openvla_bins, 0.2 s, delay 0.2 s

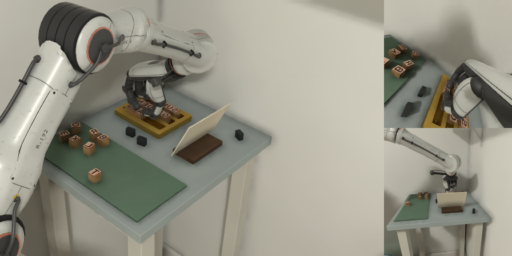R -140 -44 1386, -16 77 62, -72 -52 46, 4, tips 25 48 155, 25 83 157, 9 64 89, -14 60 80, -31 59 72. Camera 769, 6 -83 -55

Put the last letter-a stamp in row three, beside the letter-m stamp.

128 128 128 129 128 128 0 128 128 128 128 128 128 128 128 128 128 128 128 128 128 128
